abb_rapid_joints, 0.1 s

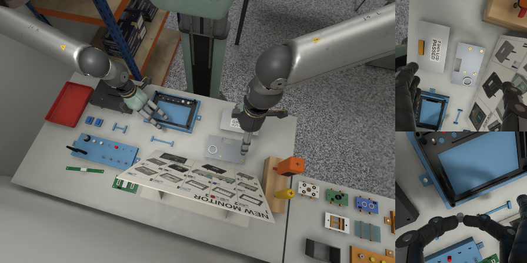R joints 81 41 -108 126 -65 -21 98, 369 -121 80, 4 15 -99, 30 94 16, 6, tips 0 -13 129, 23 89 139, 0 10 131, -23 89 139. L joints 117 53 -129 133 -68 1 -4, 383 260 187, -1 1 -100, 98 19 -1, 126, tips 0 76 145, 23 -74 147, 0 -74 147, -23 -74 147. Torso joints 825. Base. Camera 642 184 789, -33 -11 -94, -26 97 -2
T_ROB_R: MoveAbsJ [81.0,40.6,-108.2,126.2,-64.7,-21.1,98.2], vmax, fine, tool0;
T_ROB_R: g_MoveTo 5.6;
T_ROB_R: Set_thumb [0.0,-13.1,129.1];
T_ROB_R: Set_index [23.0,89.0,138.9];
T_ROB_R: Set_middle [0.0,10.1,131.1];
T_ROB_R: Set_ring [-23.0,89.0,139.0];
T_ROB_L: MoveAbsJ [117.2,52.9,-128.8,133.3,-67.7,1.0,-4.1], vmax, fine, tool0;
T_ROB_L: g_MoveTo 126.1;
T_ROB_L: Set_thumb [0.0,75.7,144.9];
T_ROB_L: Set_index [23.0,-74.1,146.5];
T_ROB_L: Set_middle [0.0,-74.1,146.5];
T_ROB_L: Set_ring [-23.0,-74.1,146.5];
Set_torso [825.0];
Set_base [0.0,0.0,0.0];

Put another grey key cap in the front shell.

T_ROB_R: MoveAbsJ [80.6,34.2,-109.8,129.9,-65.8,-24.1,102.5], vmax, fine, tool0;
T_ROB_R: g_MoveTo 0.0;
T_ROB_R: Set_thumb [0.0,-10.9,128.1];
T_ROB_R: Set_index [23.0,89.1,138.9];
T_ROB_R: Set_middle [0.0,6.1,129.0];
T_ROB_R: Set_ring [-23.0,89.1,138.9];
